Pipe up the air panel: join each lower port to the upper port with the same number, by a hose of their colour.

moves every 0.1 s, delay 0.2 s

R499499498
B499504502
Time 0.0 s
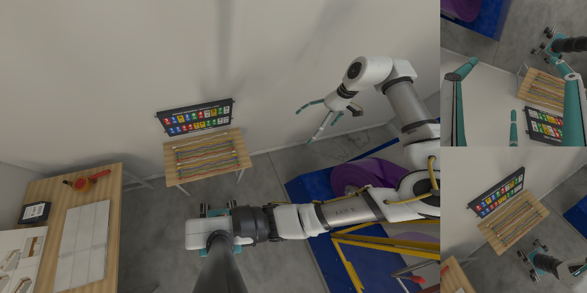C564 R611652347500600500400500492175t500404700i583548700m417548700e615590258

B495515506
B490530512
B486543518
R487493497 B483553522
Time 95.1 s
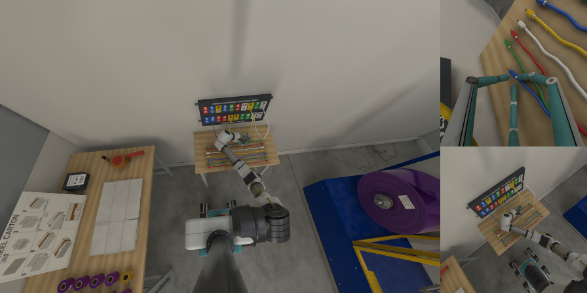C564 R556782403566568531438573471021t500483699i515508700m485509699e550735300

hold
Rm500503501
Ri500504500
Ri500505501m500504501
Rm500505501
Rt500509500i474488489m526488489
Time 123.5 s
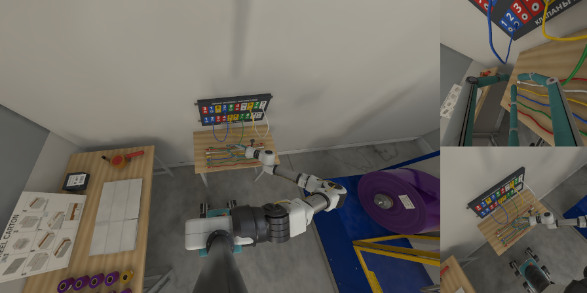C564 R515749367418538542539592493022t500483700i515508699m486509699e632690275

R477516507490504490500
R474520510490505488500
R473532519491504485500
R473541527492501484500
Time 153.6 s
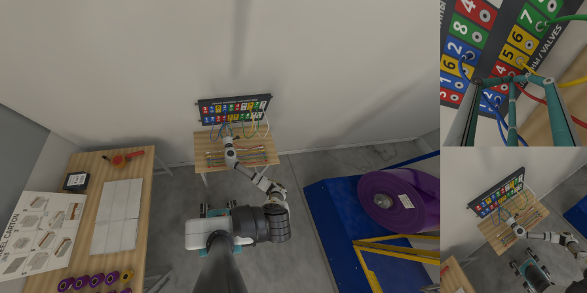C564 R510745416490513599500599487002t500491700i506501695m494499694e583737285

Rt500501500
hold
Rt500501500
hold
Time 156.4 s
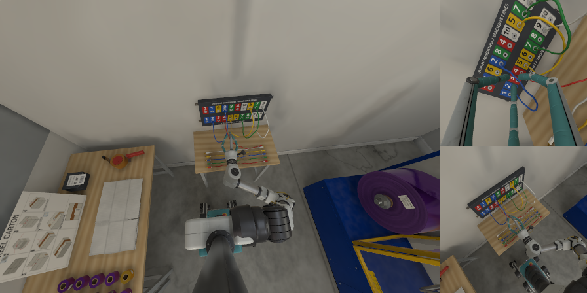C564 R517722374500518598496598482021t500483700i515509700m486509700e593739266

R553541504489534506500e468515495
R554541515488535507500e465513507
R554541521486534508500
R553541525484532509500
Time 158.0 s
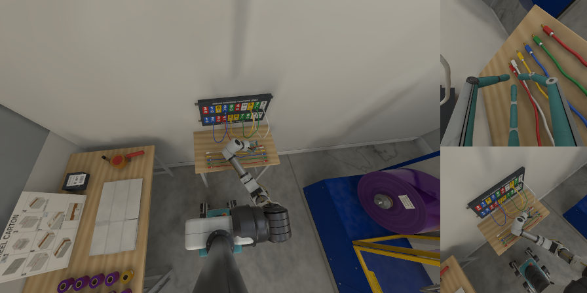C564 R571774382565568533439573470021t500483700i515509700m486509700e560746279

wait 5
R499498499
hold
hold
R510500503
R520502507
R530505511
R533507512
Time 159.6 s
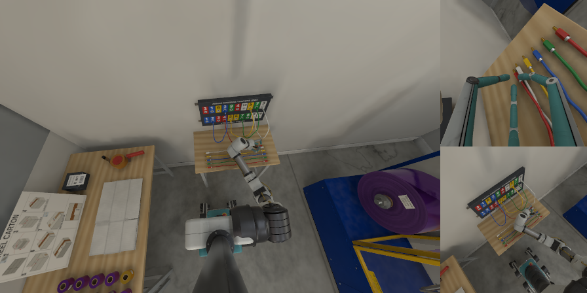C564 R581777386565568532439573469021t500483700i515509700m486509700e565745280

R496502514i500502500
R493501515
R485501508i500504500
R478501499
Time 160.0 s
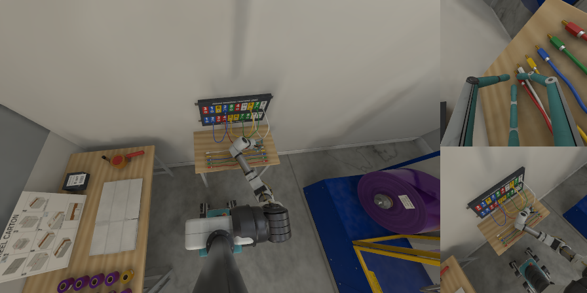C564 R583781390566568532439573469020t500483700i515506699m486509700e566744282

R474502491
R476504489i500500501
R484505492i500499500
R491505495
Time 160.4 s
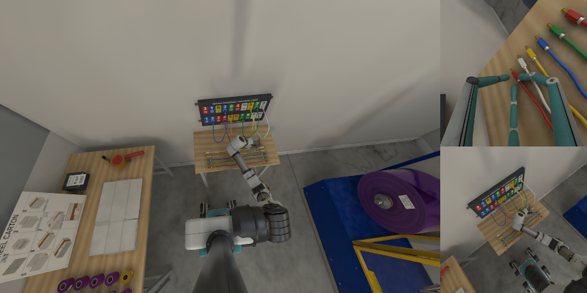C564 R578782391565568533439573469021t500483700i515509699m486509700e562743284

hold
Rm499501500
Ri500503501
Rm499503501
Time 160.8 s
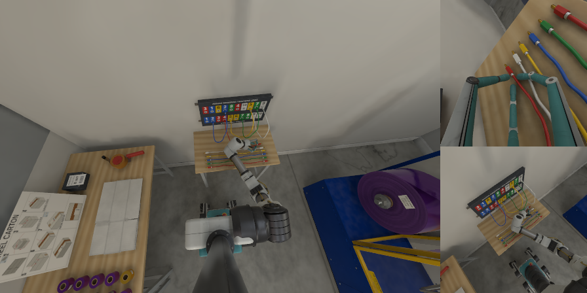C564 R574783390565568533439573470019t500483700i515506699m486506699e560744283

Ri500504501m499504501
Ri500505501
Rt500508500i474488489m526488489
hold
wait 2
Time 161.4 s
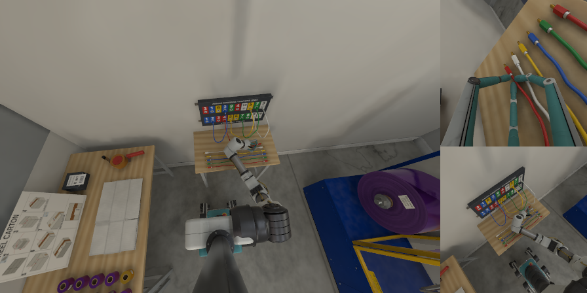C564 R574784390565568533439573469004t500488700i507500696m493501696e560744283

hold
hold
hold
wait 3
R497488498
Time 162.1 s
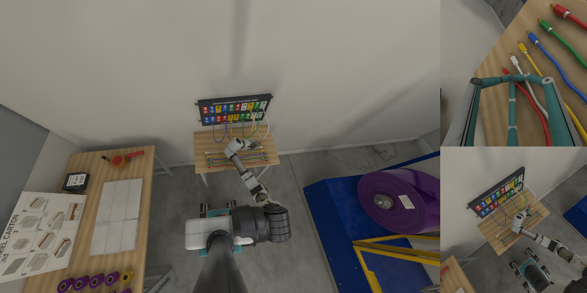C564 R574784390565568533439573469004t500488700i507499696m494500696e560744283

R494477498
R492468497
R491468497
R493476497500501500500
hold
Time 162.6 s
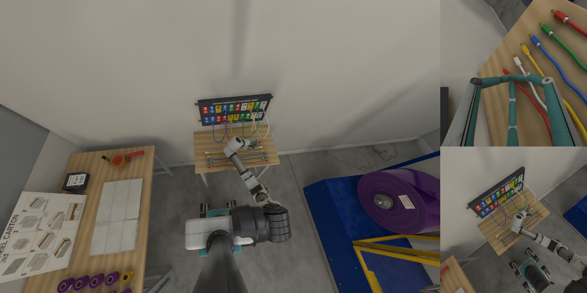C564 R573778389565568533439573469004t500488700i507499696m494500696e560744284

hold
hold
hold
R498495488501494499500
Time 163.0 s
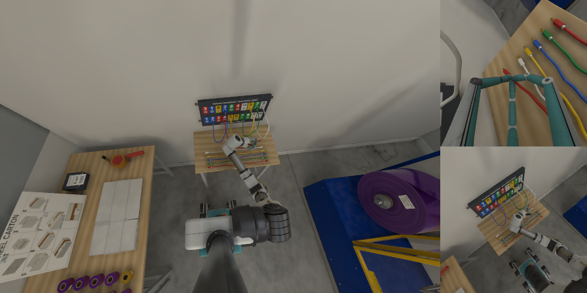C564 R571773389565568532439573470004t500488700i507499696m494500696e559744285

R496491477501488498500
R495486464501479496500
R493479457500474494500
R488469456499469490500
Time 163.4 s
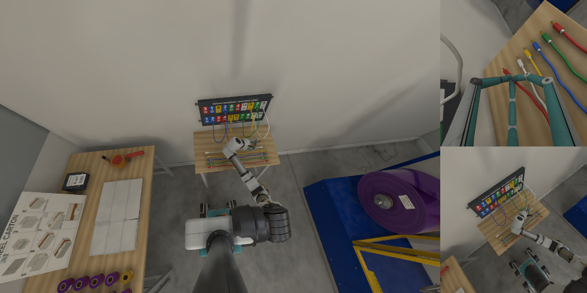C564 R571771385564567538442574466004t500488700i507499696m494500696e562745281

R483459458498468486500
R478447463499470480500e540492477
R474439468500476475500e524493493
R470433474503486471500e489503500
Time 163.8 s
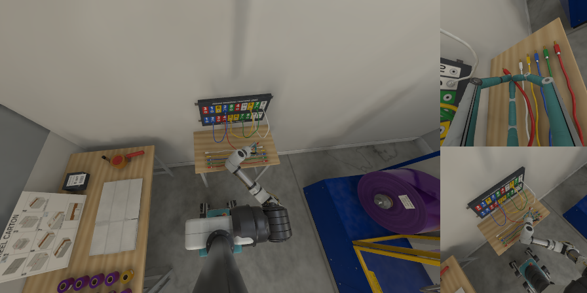C564 R566761373554561557466579449004t500488700i507499696m494500696e577746266

R467430479507495471500e455513500
R465428482510503476500e428520495
R466427484512506484500e415519490
R468425487510501495500e416513490
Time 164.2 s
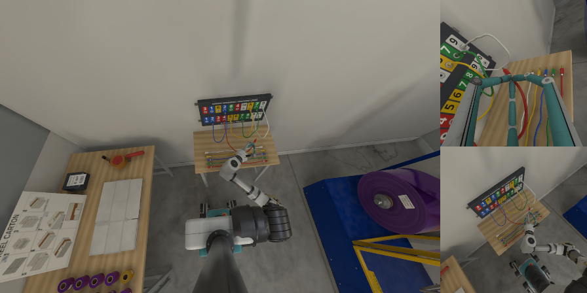C564 R556738366560541569500586449004t500488700i507499696m494499696e576747264

R472426490507493505500e432505500
R476432496502483513500
R481442503498476517500
R486458511495473516500
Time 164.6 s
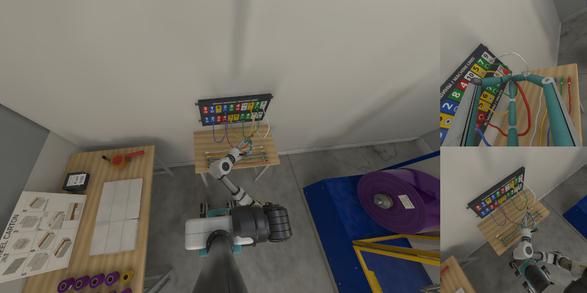C564 R547714362561532573504590457004t500488700i507499696m494500696e551751262

R489471518494474514500e494490536
R492485523494477511500e503490533
R494494526494480510500
R496502529493482510500
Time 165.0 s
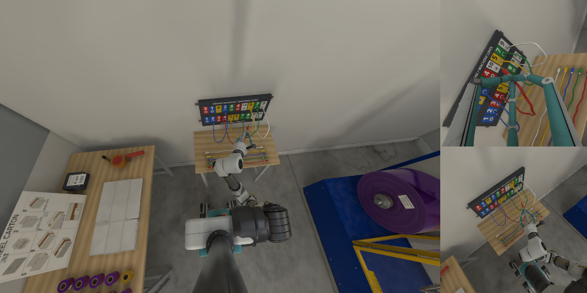C564 R541701367531544584501588453004t500488700i507499696m494500696e542749272

R497506532493483510500e516492521
R497511539494484509500e537491522
R497516548495485507500e559488523
R495522559496489505500e573484523
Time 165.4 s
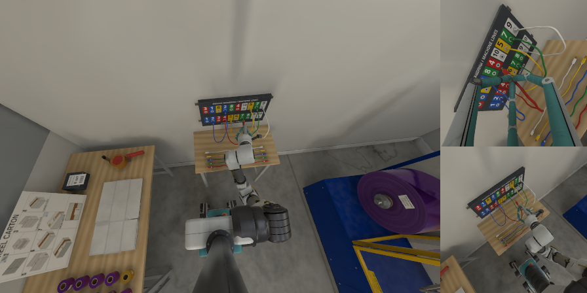C564 R538703378508553584502584446004t500488700i507499696m494500696e544746280

R493526566498493503500e574478524
R492526563e553479521
R492524553
R494515534
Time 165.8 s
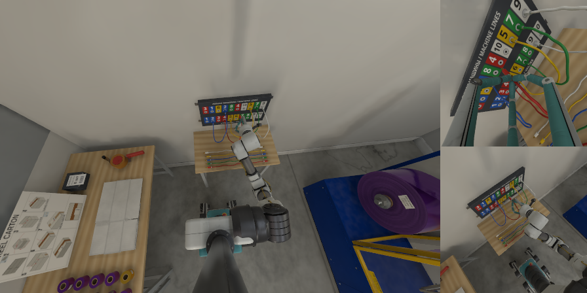C564 R535710397495557582504582443004t500488700i507499696m494499696e563741288

R495507518
hold
R498500501
hold
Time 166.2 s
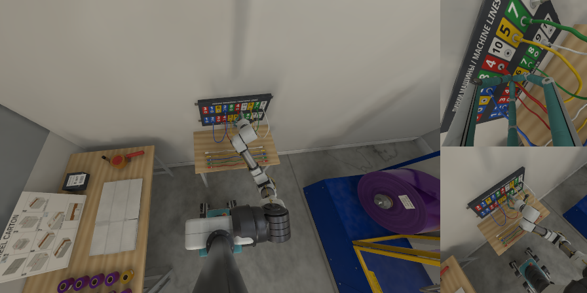C564 R534715408494557582504582443004t500488700i507499696m494499696e570737292

hold
hold
hold
hold
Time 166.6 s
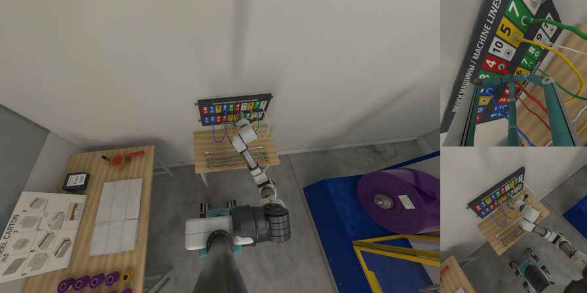C564 R534715409494557582504582443004t500488700i507499696m494499696e570737292

R501498500
R502498502
R502498504
R499500504
R498501504
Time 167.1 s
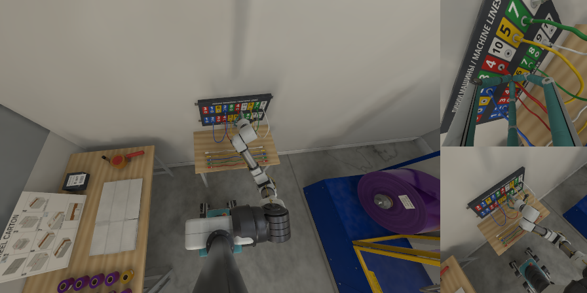C564 R534715409494557582504582443004t500488700i507499696m494499696e570737293

R496501503
R497500504
R497499505
R498499504
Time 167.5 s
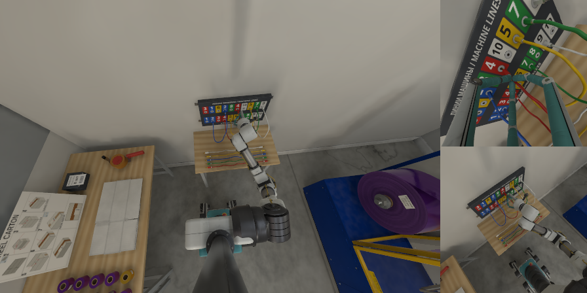C564 R534716411494557582504582443004t500488700i507499696m494499696e570737293

hold
hold
R499501501507500501500
R499503501514500502500e504515471
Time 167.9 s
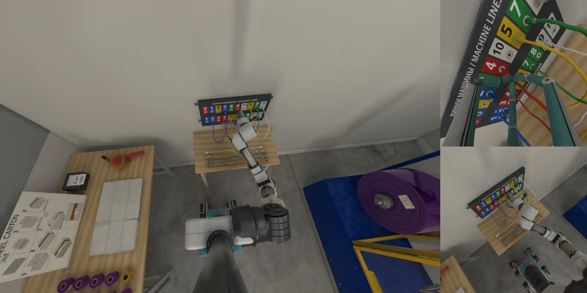C564 R534716412494557582504582443003t500489700i507499696m494500696e570736294

R499505501520500502500
R498504501522500502500
R498504502523500502500
R497504503523500503500e493519456
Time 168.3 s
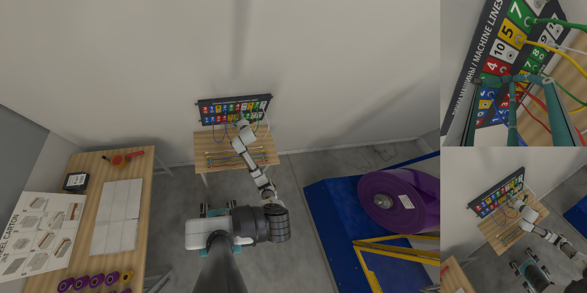C564 R534716413493547588502588453003t500489700i507500696m494500696e571740288

R497505503523500503500e485518457
R497504503522500502500e479516461
R497503507516500501500
R497502511
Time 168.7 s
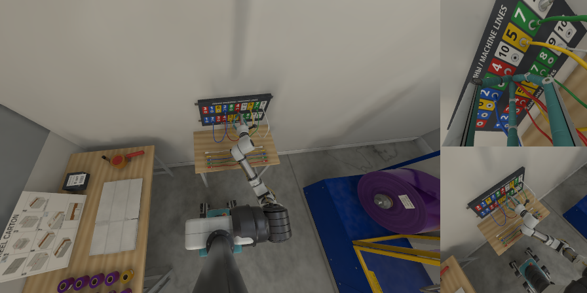C564 R533717414493524597499597476003t500489700i507499696m494500696e569746274

R497500514
R498500515502500500500
R498499514
R498499513
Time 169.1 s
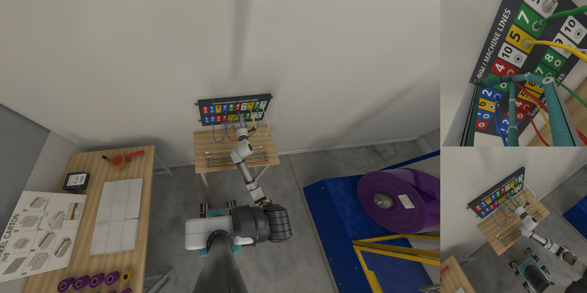C564 R533717416493511599499599489003t500489700i508499696m495500695e564749269

hold
hold
hold
R499499502
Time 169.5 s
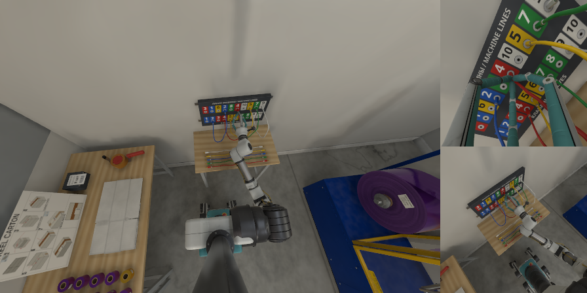C563 R533717418493510599499599490003t500490700i508500696m495500695e564749270

R499499496
R500499493
R500499493
hold
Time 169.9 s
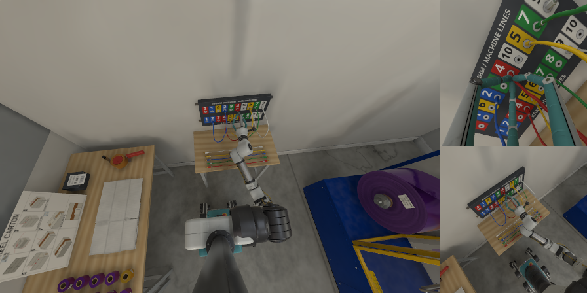C564 R533717416493510599499599490003t500489700i508499696m494500695e564749268

hold
hold
hold
hold
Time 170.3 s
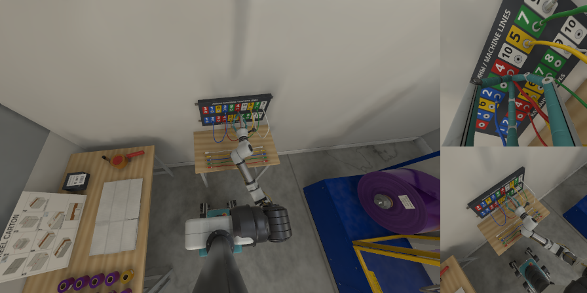C564 R533717414493510599499599490004t500489700i507498696m494498695e565749266

Rt500499499i498505501m500505502
R499498495t500494499i509513504m489513505
R501495481t500493499i510514504m488514505e505502486
R503491464500499500500t500496500i508511503m490511504e511503474
R506486444500498499500i501500500m499500500e523502459
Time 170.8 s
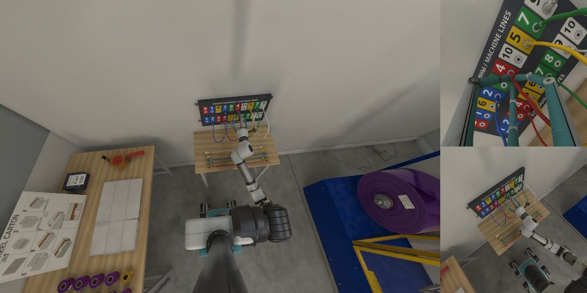C564 R534717414493510599499599490016t500485699i512507699m488507699e565749266

R508484431499496499500t500501500i498497499m502497499e535498449
R510486424498494498500m503496499e546491442
R510489422498491497500e555483437
R506496426499487495500e572469437
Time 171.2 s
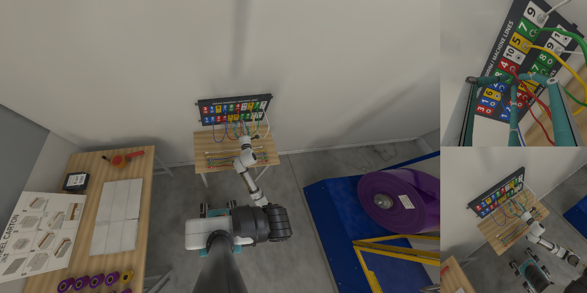C564 R536713393489511599500599489023t500483699i515510700m484509700e575749250

R501503433500482493500i500499500e583455440
R495510448502479492500e579449451
R490515462504477493500e567449464
R486518474505477494500e555454479
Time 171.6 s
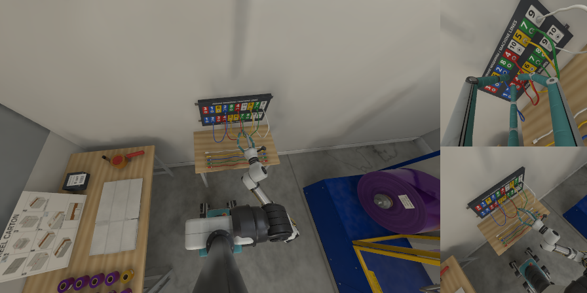C564 R537713373476513596507599488021t500483699i515509699m485508700e592742235

R485520482506476496500e545459490
R484522487505476497500
R483524491505475498500
R481526494503473499500
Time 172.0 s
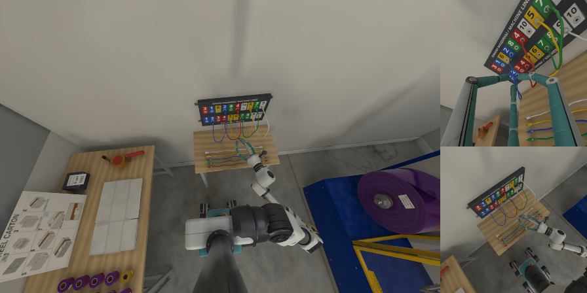C564 R531718364453510587516599497021t500483699i515508699m485508700e611727226

R480528496500471500500
R480527499497471499500
R480526500494473498500
R482523501493478496500
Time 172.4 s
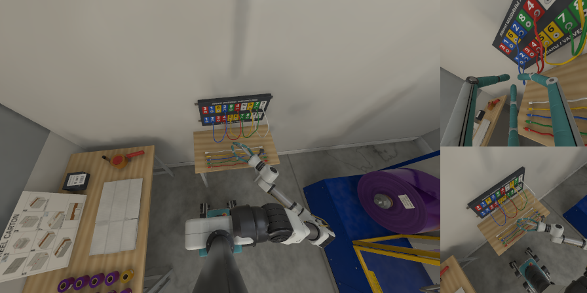C564 R523727361428509569516599505021t500483699i515508699m485508700e621717233

R484520501492482495500
R486516500492485494500
R487514500492487494500
R488513500493489493500
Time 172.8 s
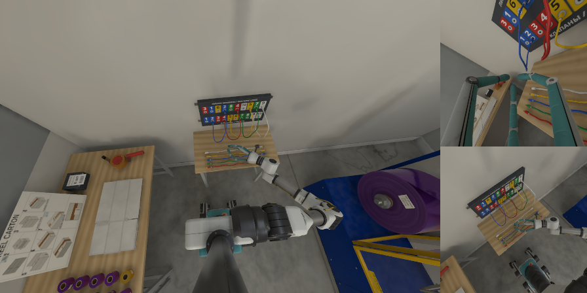C564 R516736359414516549519598502021t500483699i515508699m485508700e630706251

R488512500493490492500
R488512500493491491500
R487512500493491490500
R486513500494491489500
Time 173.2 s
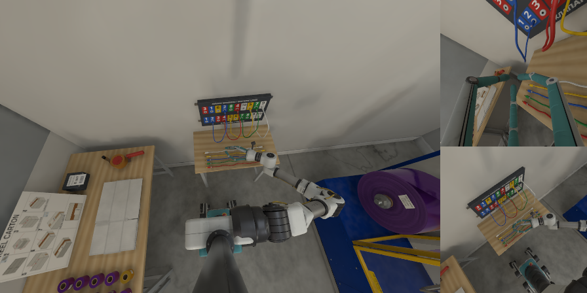C564 R512741359410526536526596496021t500483699i515508699m485508700e632698265

R486513500494491487500
R485514500494491486500
R483515500495491485500
R481519500496490483500e485483543
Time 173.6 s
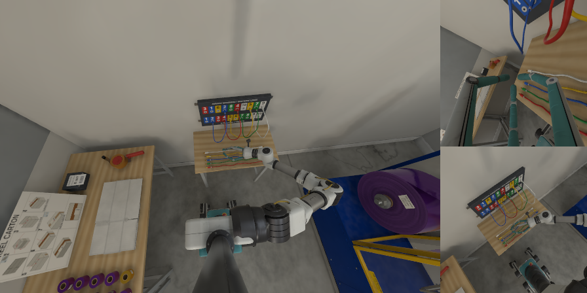C564 R507747358412541523540591492021t500483699i515508699m485508700e630691280

R478523500496490482500
R473533501497488481500
R469544502497488481500
R468549501498489485500
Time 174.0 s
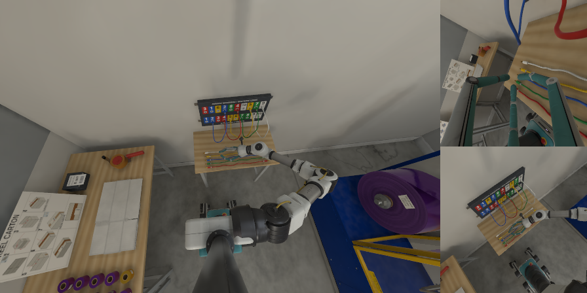C564 R502755358418555513555583493021t500483699i515508699m485508700e626688290

R471547501498492490500
R480533499499495495500
R489518498
R496506498
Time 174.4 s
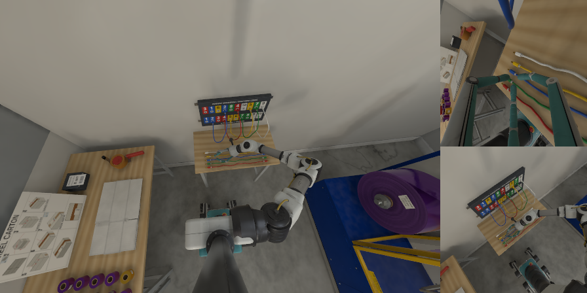C564 R493771357426568502568574498021t500483699i515508699m485508700e614690305

hold
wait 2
R499499499
hold
hold
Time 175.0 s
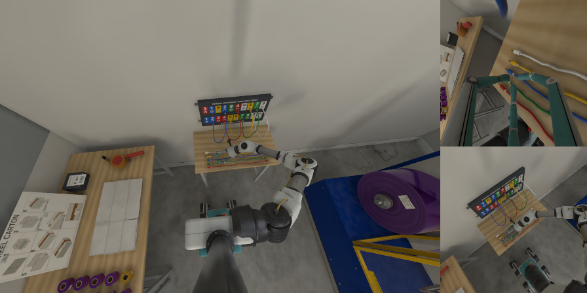C564 R492774357427568501568573499021t500483699i515508699m485508700e611693307

R492504499500501500500
R485509498500502500500
R480515497500503500500
R480518498500503500500e487510506
R486520497500503500500
R492519498
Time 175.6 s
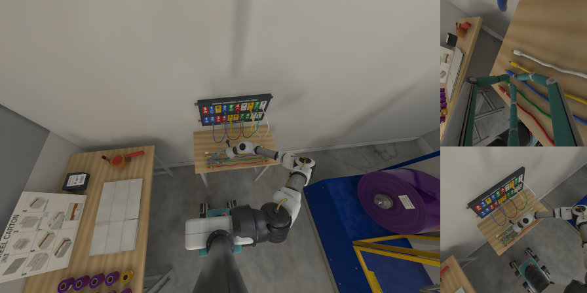C564 R487778357427568502568573498021t500483699i515508699m485508700e608695309

R497514498
hold
Rm500502500
Ri500503501
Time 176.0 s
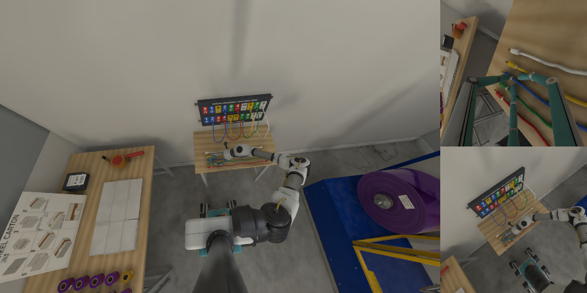C564 R485783357427568504568573496020t500483699i515507699m486507699e606698309

Ri500504501m500504500
Rm500505501
Rt500508501i474488489m526488489
hold
Rt500506500
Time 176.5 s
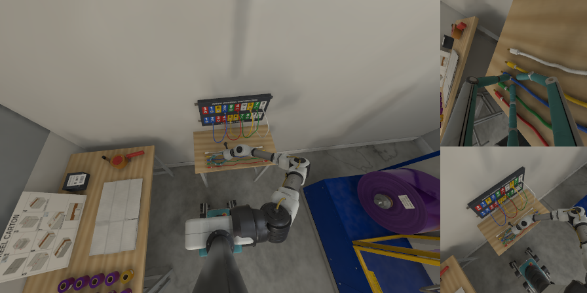C564 R485784357427568504568573496017t500484699i513506698m486506699e605698310

Rt500506498
Rt500510497
Rt500512496
Rt500515495
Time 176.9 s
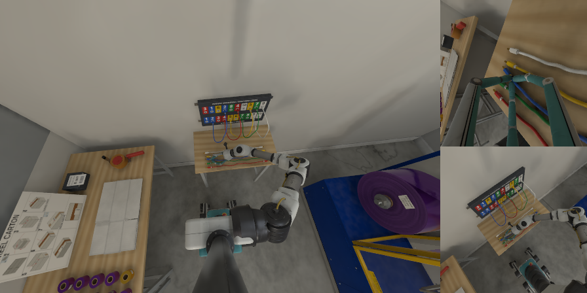C564 R485784357427568504568573496004t500488700i507500696m493500696e605698309

Rt500516495
Rt500516494
hold
Rt500514495
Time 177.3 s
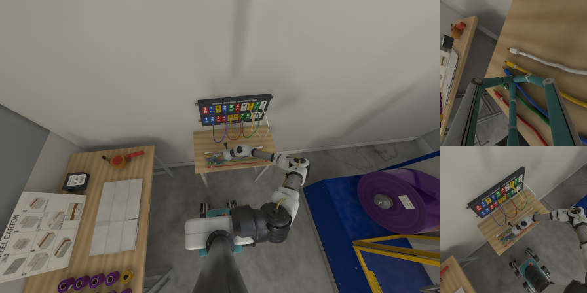C564 R485784357427568504568573496002t500492700i506503696m494501696e606698309

hold
Rt500512496
Rt500511496
Rt500510497
Rt500509497
Rt500508497
R500496499t500508498
R502486499t500507498
R505476500t500506498
R507468500t500503499
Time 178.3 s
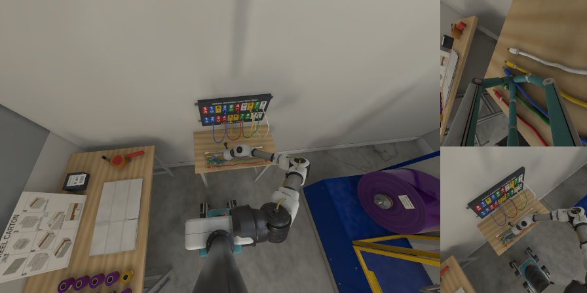C564 R485784357427568504568573496001t500492699i506503696m494501696e606698309

R507469500t500501500
R505478500t500499500
hold
hold
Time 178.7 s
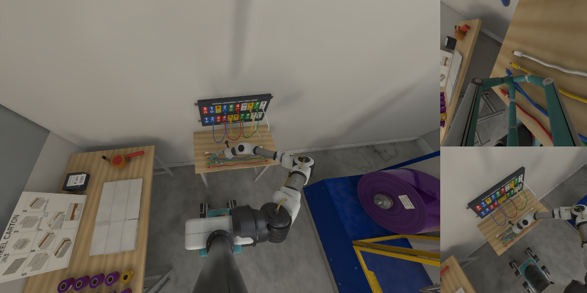C564 R487776357427568504568573496002t500491699i506502696m494500696e609693309

R499498499t500501500
hold
hold
R499492498501504502500
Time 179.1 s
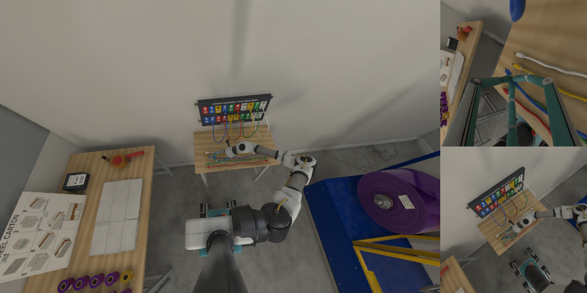C564 R488773357427568504568573496003t500490700i507500696m494498696e610691309

R500483497503510505500
R499474497504516510500
R498470497506521514500
R496470501506523517500
R494473504505525519500
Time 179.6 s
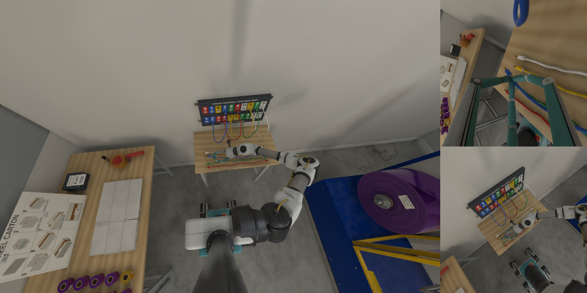C564 R488769357425565512564576492003t500490700i507500696m494498696e614690306

R493476507504524518500
R492480507502522515500
R490481508500520512500
R489482508499520509500
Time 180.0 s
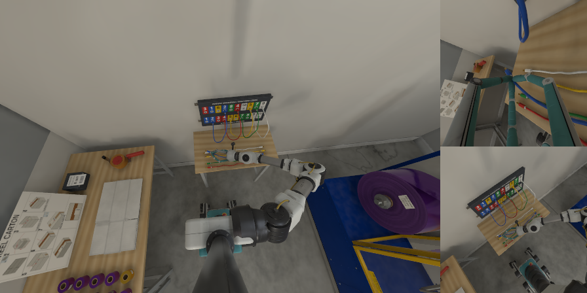C564 R486760361420548536544588482003t500490700i507500696m494498696e619692299

R488484508498520506500
R490486509497520503500
R491487510497520500500
R491487510497521498500
